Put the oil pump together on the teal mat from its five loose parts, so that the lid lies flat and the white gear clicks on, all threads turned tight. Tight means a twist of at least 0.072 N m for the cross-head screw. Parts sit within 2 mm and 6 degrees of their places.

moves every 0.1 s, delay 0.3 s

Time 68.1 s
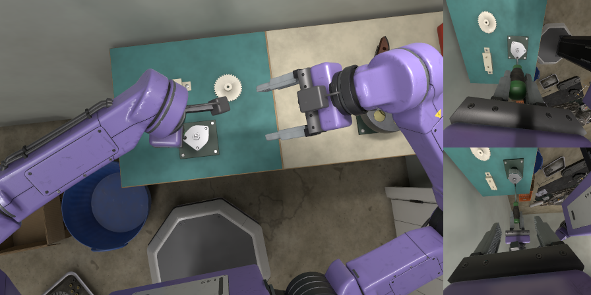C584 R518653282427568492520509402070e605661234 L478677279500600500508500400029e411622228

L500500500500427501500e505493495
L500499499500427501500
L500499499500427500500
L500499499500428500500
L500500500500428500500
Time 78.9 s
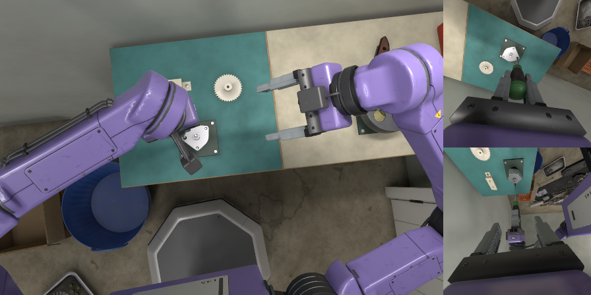C584 R518653282427568492520509402070e605662234 L478678279500600501406501467029e410625230

L499499500500430500500
L500500500500428500500
L500500500500428500500
L500500500500428500500
L500499499500428500500
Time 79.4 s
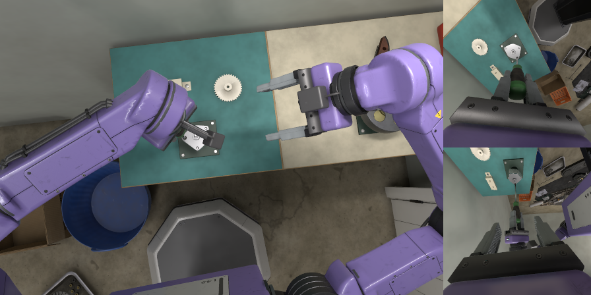C584 R518653282427568492520509402070e605662234 L478678279500600501449501414029e410623229

L500499499500428500500e504494495
L500499500500428500500
L500500500500427501500
L500500500500427501500
L499500499500427501500
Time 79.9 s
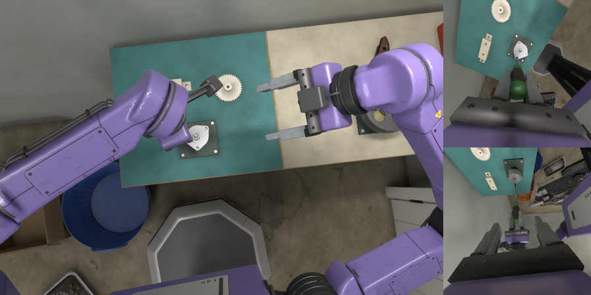C584 R518653282427568492520509402070e605662234 L478677279500600500547500412029e411622228

L499500500500428500500
L499499500500428500500e504493494
L500499500500428500500
L500499500500427501500
L501500499500427501500
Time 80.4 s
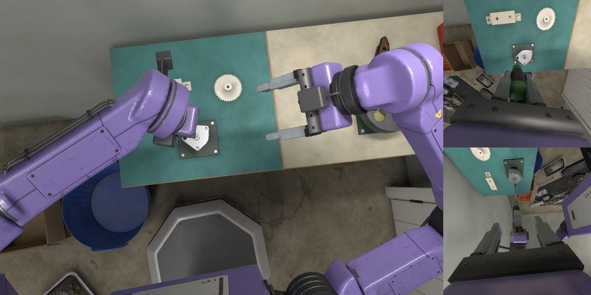C584 R518653282427568492520509402070e605662234 L478678279499600500600501495029e413620226

L500500499500427500500
L500500500500428500500
L499499500500428500500e506492492
L500499500500428500500
L500499499500427500500
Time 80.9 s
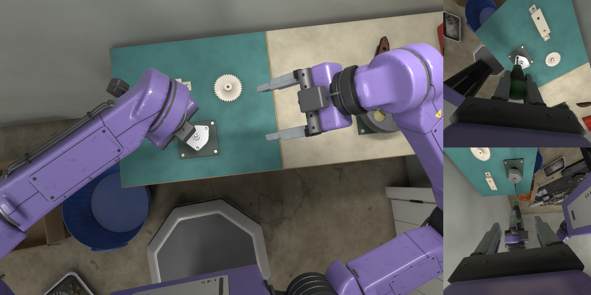C584 R519653282427568492520509402070e605662234 L478678279500600499555501584029e415617224

L501500499500431500500
L500502500500450500500
L500504500500477500500
L499505500500513500500
L500503500500543500500
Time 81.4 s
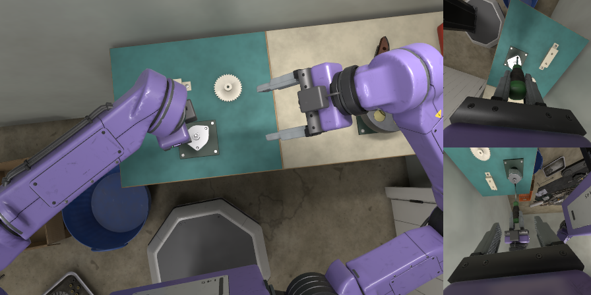C584 R519653282427568492520509402070e605662234 L478678279501600500458501591029e418614221

L500502500500562500500
L499502500499570500500
L499502500499573499500e493507507
L499502500500573499500
L499502500500574499500
